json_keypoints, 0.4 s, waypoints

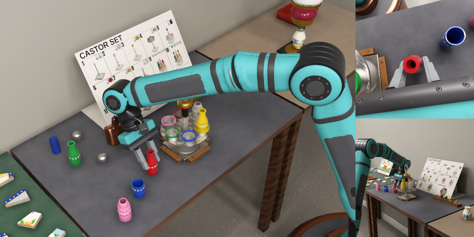R 497 532 44, -46 -17 -87, -34 94 0, 36. Camera -358 830 1009, 68 -31 -66, -43 -90 -2
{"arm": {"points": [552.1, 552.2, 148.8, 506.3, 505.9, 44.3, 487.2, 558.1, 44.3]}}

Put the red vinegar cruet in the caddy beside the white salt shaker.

{"arm": {"points": [559.0, 554.3, 167.4, 512.1, 511.4, 62.8, 495.4, 557.0, 62.8]}}
